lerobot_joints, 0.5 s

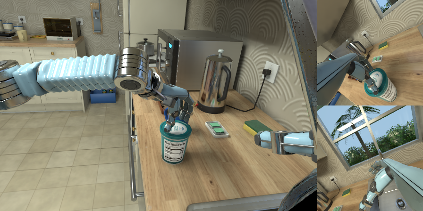R joints 9 104 44 140 -116 85 -37, 471 -281 328, 72 52 -45, 58 -81 -1, 108, tips 16 23 126, 25 155 127, 7 155 127, -11 156 122, -28 156 103. L joints 96 44 -64 86 54 -75 61, 692 11 136, 0 0 -100, -100 9 0, 68, tips 16 -46 128, 25 -130 127, 7 -132 127, -11 -131 123, -28 -134 106. Torso joints 323. Camera 240 -226 438, 74 50 -45, 58 -81 5
{"right_j1.pos": 8.9, "right_j2.pos": 104.2, "right_j3.pos": 43.7, "right_j4.pos": 140.2, "right_j5.pos": -116.1, "right_j6.pos": 84.8, "right_j7.pos": -37.1, "right_grip.pos": 100, "right_thumb_x.pos": 16.1, "right_thumb_y.pos": 22.8, "right_thumb_z.pos": 126.3, "right_index_x.pos": 24.9, "right_index_y.pos": 155.3, "right_index_z.pos": 127.3, "right_middle_x.pos": 6.5, "right_middle_y.pos": 155.1, "right_middle_z.pos": 127.3, "right_ring_x.pos": -11.4, "right_ring_y.pos": 155.8, "right_ring_z.pos": 122.5, "right_little_x.pos": -28.0, "right_little_y.pos": 155.9, "right_little_z.pos": 103.0, "left_j1.pos": 96.5, "left_j2.pos": 43.5, "left_j3.pos": -64.1, "left_j4.pos": 86.2, "left_j5.pos": 53.6, "left_j6.pos": -74.9, "left_j7.pos": 60.9, "left_grip.pos": 63, "left_thumb_x.pos": 16.2, "left_thumb_y.pos": -46.1, "left_thumb_z.pos": 127.7, "left_index_x.pos": 24.7, "left_index_y.pos": -129.7, "left_index_z.pos": 127.1, "left_middle_x.pos": 6.5, "left_middle_y.pos": -131.6, "left_middle_z.pos": 127.2, "left_ring_x.pos": -11.0, "left_ring_y.pos": -130.9, "left_ring_z.pos": 122.5, "left_little_x.pos": -27.6, "left_little_y.pos": -133.9, "left_little_z.pos": 106.3, "t1.pos": 323.0}

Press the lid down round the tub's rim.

{"right_j1.pos": 8.9, "right_j2.pos": 104.2, "right_j3.pos": 43.6, "right_j4.pos": 140.2, "right_j5.pos": -116.1, "right_j6.pos": 84.7, "right_j7.pos": -37.0, "right_grip.pos": 100, "right_thumb_x.pos": 16.1, "right_thumb_y.pos": 22.8, "right_thumb_z.pos": 126.3, "right_index_x.pos": 24.9, "right_index_y.pos": 155.3, "right_index_z.pos": 127.3, "right_middle_x.pos": 6.6, "right_middle_y.pos": 155.1, "right_middle_z.pos": 127.3, "right_ring_x.pos": -11.4, "right_ring_y.pos": 155.8, "right_ring_z.pos": 122.5, "right_little_x.pos": -28.0, "right_little_y.pos": 155.9, "right_little_z.pos": 103.0, "left_j1.pos": 95.3, "left_j2.pos": 43.4, "left_j3.pos": -64.4, "left_j4.pos": 86.8, "left_j5.pos": 52.4, "left_j6.pos": -74.3, "left_j7.pos": 61.7, "left_grip.pos": 62, "left_thumb_x.pos": 16.2, "left_thumb_y.pos": -47.7, "left_thumb_z.pos": 127.7, "left_index_x.pos": 24.7, "left_index_y.pos": -130.4, "left_index_z.pos": 127.1, "left_middle_x.pos": 6.5, "left_middle_y.pos": -129.8, "left_middle_z.pos": 127.2, "left_ring_x.pos": -11.0, "left_ring_y.pos": -130.6, "left_ring_z.pos": 122.6, "left_little_x.pos": -27.6, "left_little_y.pos": -133.7, "left_little_z.pos": 106.3, "t1.pos": 323.0}
